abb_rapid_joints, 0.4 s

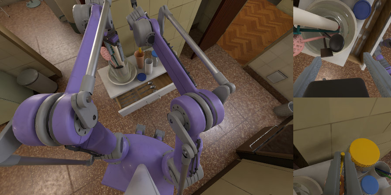R joints -38 26 84 -29 36 -151, 607 235 506, 72 27 -64, 36 -93 2, 5. L joints 18 3 84 3 81 -36, 404 306 460, 1 0 -100, -31 -95 0, 80. Torso joints 262. Camera 14 16 931, 36 10 -93, 27 -96 0
T_ROB_R: MoveAbsJ [-37.7,26.4,84.1,-28.6,36.3,-151.0], vmax, fine, tool0;
T_ROB_R: g_MoveTo 5.4;
T_ROB_L: MoveAbsJ [17.5,2.5,84.3,2.9,81.2,-35.6], vmax, fine, tool0;
T_ROB_L: g_MoveTo 80.0;
Set_torso [262.4];

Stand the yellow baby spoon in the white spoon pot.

T_ROB_R: MoveAbsJ [-32.8,15.1,91.0,-39.1,31.3,-137.7], vmax, fine, tool0;
T_ROB_R: g_MoveTo 0.3;
